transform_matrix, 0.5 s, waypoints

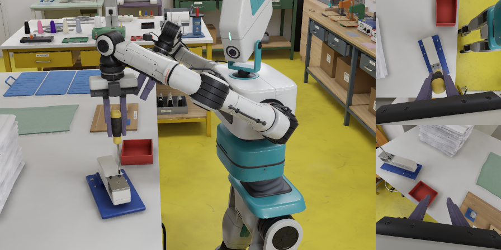R 389 -216 201, 52 16 -84, 29 -96 0, 55. L 519 160 227, 1 0 -100, -100 5 -1, 29. Base. Camera 646 1449 791, -23 -89 -39, -97 26 -1
right matrix: 0.802 0.295 0.519 0.389 0.247 -0.956 0.161 -0.216 0.544 -0.001 -0.839 0.201; gripper: 0.055
left matrix: -0.046 -0.999 0.005 0.519 -0.999 0.046 -0.003 0.160 0.003 -0.005 -1.000 0.227; gripper: 0.029
base: 0.000 0.000 0.000

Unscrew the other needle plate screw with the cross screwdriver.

right matrix: 0.798 0.299 0.523 0.389 0.251 -0.954 0.163 -0.216 0.548 0.001 -0.836 0.202
left matrix: -0.934 -0.358 0.006 0.519 -0.358 0.934 0.000 0.161 -0.006 -0.002 -1.000 0.227; gripper: 0.010
